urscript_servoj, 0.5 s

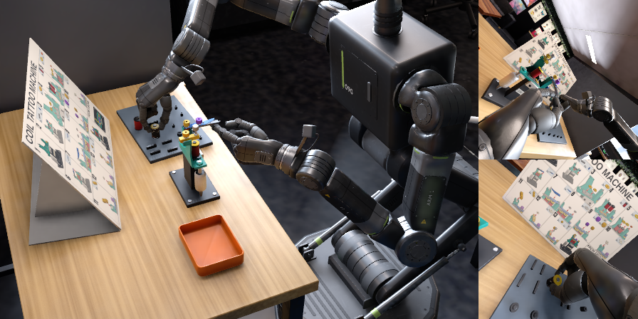R joints 118 47 -109 109 64 -65 72, 563 -197 900, 3 0 -100, 100 -4 3, 6, tips 15 33 124, 15 62 125, 6 45 63, -10 42 56, -22 42 51. L joints 16 13 -23 131 49 -38 72, 416 -35 976, 0 -99 13, -100 0 -1, 0, tips 33 -78 95, 28 -110 121, 6 -40 64, -10 -38 59, -22 -38 54. Torso joints 192. Base. Camera 916 1040 1798, -34 -71 -62, -90 43 0
servoj([2.0563, 0.8286, -1.9086, 1.8970, 1.1159, -1.1334, 1.2526]) # right
rq_move(240) # right
set_thumb([0.015, 0.033, 0.124]) # right
set_index([0.015, 0.062, 0.125]) # right
set_middle([0.006, 0.045, 0.063]) # right
set_ring([-0.010, 0.042, 0.056]) # right
set_little([-0.022, 0.042, 0.051]) # right
servoj([0.2746, 0.2197, -0.3945, 2.2948, 0.8535, -0.6712, 1.2592]) # left
rq_move(255) # left
set_thumb([0.033, -0.078, 0.095]) # left
set_index([0.028, -0.110, 0.121]) # left
set_middle([0.006, -0.040, 0.064]) # left
set_ring([-0.010, -0.038, 0.059]) # left
set_little([-0.022, -0.038, 0.054]) # left
set_torso([0.192])
set_base([0.000, 0.000, 0.0000])

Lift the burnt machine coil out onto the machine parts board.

servoj([2.0377, 0.8292, -1.9131, 1.8998, 1.0914, -1.1237, 1.2665]) # right
rq_move(233) # right
set_thumb([0.015, 0.031, 0.124]) # right
set_index([0.015, 0.065, 0.125]) # right
set_ring([-0.011, 0.042, 0.056]) # right
set_little([-0.021, 0.041, 0.051]) # right
set_ring([-0.010, -0.037, 0.059]) # left
